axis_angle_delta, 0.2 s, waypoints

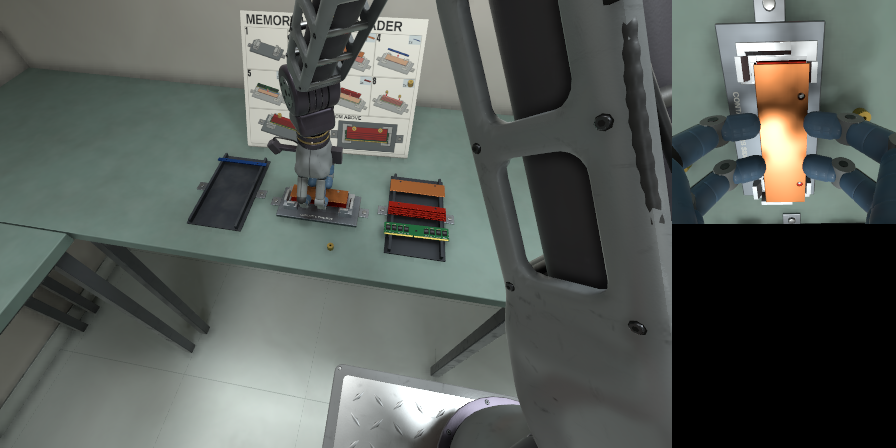R 708 319 34, 0 -1 -100, 100 0 0, 29, tips 18 -24 130, 18 22 130, -18 22 130, -18 -22 130. Camera 272 203 546, 58 10 -81, 17 -98 0

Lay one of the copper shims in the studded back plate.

position: 0.0 0.0 -0.6; gripper: 1.4; thumb: 0.0 0.2 -0.1; index: 0.0 -0.4 -0.1; middle: 0.0 -0.4 -0.2; ring: 0.0 0.5 -0.3
